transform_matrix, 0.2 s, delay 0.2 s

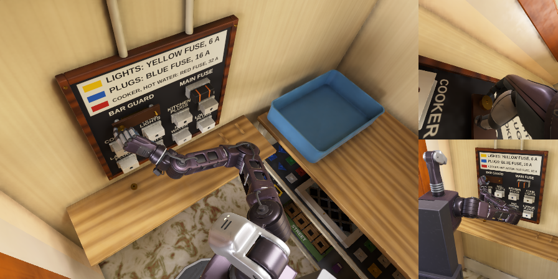R 572 -104 1191, 97 -26 0, 21 79 57, 27, tips 13 12 105, 12 66 105, 5 36 62, -8 34 55, -18 33 50. Base. Camera 95 136 1906, 31 -46 -83, -76 -65 8
matrix: 0.148 0.210 0.967 0.572 0.552 0.793 -0.257 -0.104 -0.821 0.572 0.001 1.191; gripper: 0.027; thumb: 0.013 0.012 0.105; index: 0.012 0.066 0.105; middle: 0.005 0.036 0.062; ring: -0.008 0.034 0.055; little: -0.018 0.033 0.050
base: 0.000 0.000 0.000

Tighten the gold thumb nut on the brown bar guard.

matrix: 0.146 0.210 0.967 0.575 0.553 0.793 -0.256 -0.100 -0.820 0.572 0.000 1.194; thumb: 0.013 0.012 0.104; index: 0.013 0.067 0.106; ring: -0.008 0.033 0.055
